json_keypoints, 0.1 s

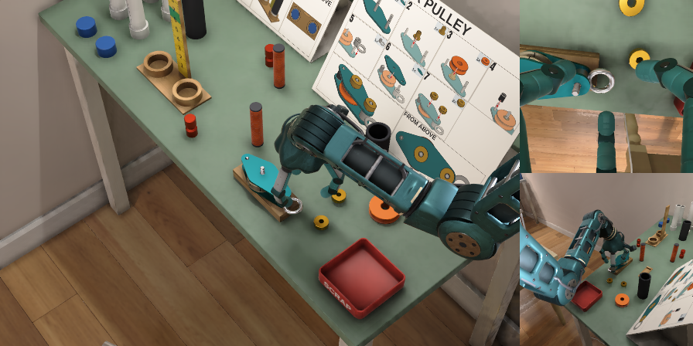R 509 64 84, 0 1 -100, -87 49 0, 63, tips 0 -41 152, 34 20 153, -34 20 153. Base. Camera -105 724 1316, 45 -41 -80, -70 -71 -3
{"arm": {"points": [509.1, 63.1, 203.7, 545.2, 43.4, 83.6, 473.2, 84.0, 83.7], "thumb": [0.0, -40.6, 152.3], "index": [34.0, 19.6, 152.6], "middle": [-33.8, 19.5, 152.5]}, "base": [0.0, 0.0, 0.000]}

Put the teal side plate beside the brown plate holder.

{"arm": {"points": [559.6, 64.1, 210.6, 602.5, 37.6, 90.5, 517.0, 92.0, 90.7], "thumb": [0.0, -49.0, 152.3], "index": [42.2, 24.9, 152.6], "middle": [-42.2, 24.9, 152.5]}}
